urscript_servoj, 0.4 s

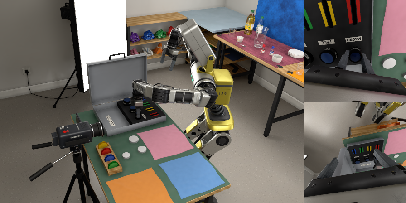R joints 150 61 -102 135 -51 88 -135, 267 -177 283, 22 13 -97, -49 87 1, 110. L joints 109 27 -115 100 -76 72 -105, 439 95 72, 0 0 -100, -13 99 0, 36. Torso joints 313. Base. Camera 350 1597 1130, 0 -84 -54, -100 -2 3
servoj([2.6258, 1.0622, -1.7869, 2.3536, -0.8921, 1.5344, -2.3621]) # right
rq_move(0) # right
servoj([1.8958, 0.4700, -2.0067, 1.7389, -1.3218, 1.2497, -1.8413]) # left
rq_move(172) # left
set_torso([0.313])
set_base([0.000, 0.000, 0.0000])

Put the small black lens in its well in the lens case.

servoj([1.8629, 0.4626, -2.0226, 1.7377, -1.3542, 1.2197, -1.8294]) # left
rq_move(195) # left
set_base([0.000, 0.000, 0.0004])
